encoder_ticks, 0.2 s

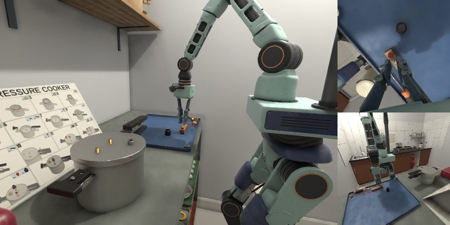R joints 40 34 18 124 -23 26 -74, 389 -163 874, 0 0 -100, 94 -34 0, 16. Torso joints 401. Base. Camera 235 719 1124, 25 -94 -23, -97 -26 2
2507,2433,2255,3456,1784,2339,1205,16,401,0,0,2048

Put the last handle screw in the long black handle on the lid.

2511,2439,2252,3452,1781,2336,1202,16,401,0,0,2048
